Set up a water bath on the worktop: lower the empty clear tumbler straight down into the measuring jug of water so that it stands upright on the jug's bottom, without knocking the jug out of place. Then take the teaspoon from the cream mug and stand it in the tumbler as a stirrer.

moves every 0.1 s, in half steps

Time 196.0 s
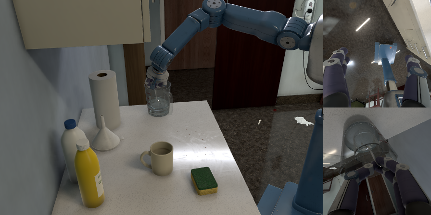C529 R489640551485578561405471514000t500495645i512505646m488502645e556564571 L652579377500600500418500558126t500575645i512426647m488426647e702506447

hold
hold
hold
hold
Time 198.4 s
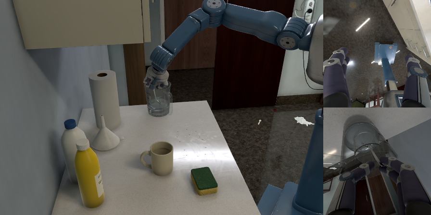C529 R489640551485578560405471514013t500484646i512515646m488512646e556564571 L652579377500600500418500558126t500575645i512426647m488426647e702506447

hold
hold
hold
hold
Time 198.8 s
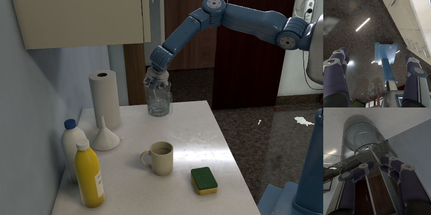C529 R489640551485578560405471514015t500483646i512515647m488515647e556564571 L652579377500600500418500558126t500575645i512426647m488426647e702506447

hold
hold
R514490520
R512484520
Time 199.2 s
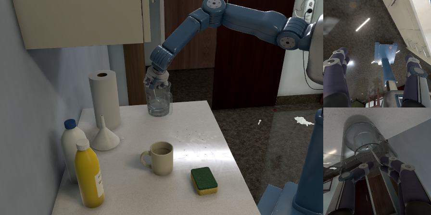C529 R489640551485578560405471514015t500483646i512515647m488515647e556564571 L652579377500600500418500558126t500575645i512426647m488426647e702506447

R510480518
R510474516
R508468514
R506462510504500500500
